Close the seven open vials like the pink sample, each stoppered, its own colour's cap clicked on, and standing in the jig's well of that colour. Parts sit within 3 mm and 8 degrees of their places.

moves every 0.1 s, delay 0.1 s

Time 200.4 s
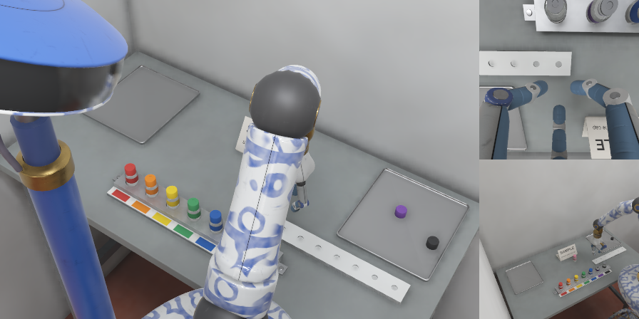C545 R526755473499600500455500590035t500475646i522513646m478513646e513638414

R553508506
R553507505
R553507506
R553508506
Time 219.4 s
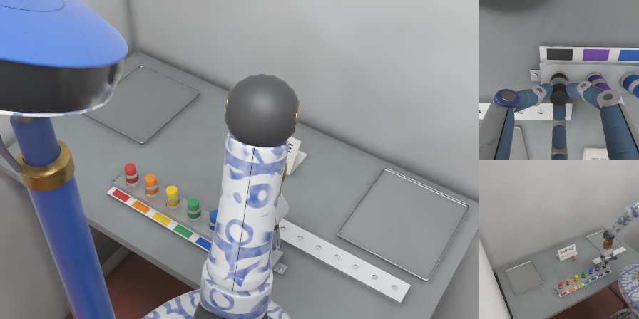C545 R509761450500600500456500590020t500483646i515509646m485509646e504631404

hold
hold
R500503500t500520490i475485483m526486483
R500505500t500530480i464479468m536480468
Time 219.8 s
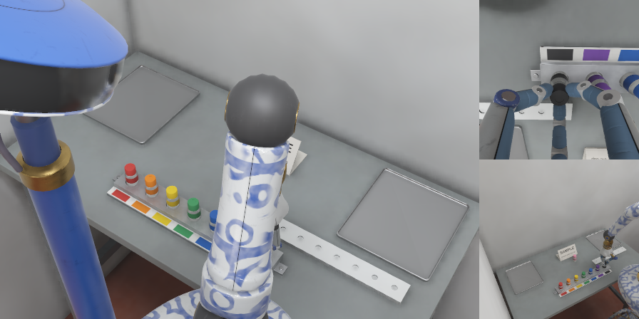C545 R509761450500600500456500590020t500483646i516509646m485509646e504631404

R501506500t500532478i462478465m538479465
R501506500
R500505500t500531479m537479466
R500506500t500530480
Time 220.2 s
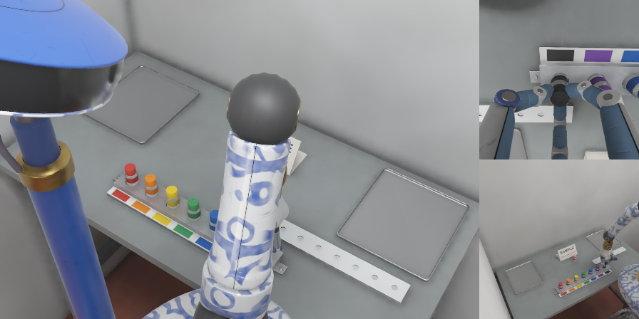C545 R509763450500600500455500590018t500484645i515509645m486510645e505632405

R500506500i463478467m537478467
R500505500
R500501500
R500498500
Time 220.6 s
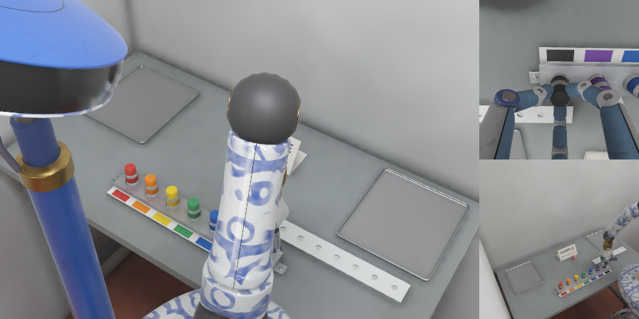C545 R509763450500600500455500590018t500484645i515509645m486510645e505632406

R500496500
R500494500i462478466
R500495500
hold
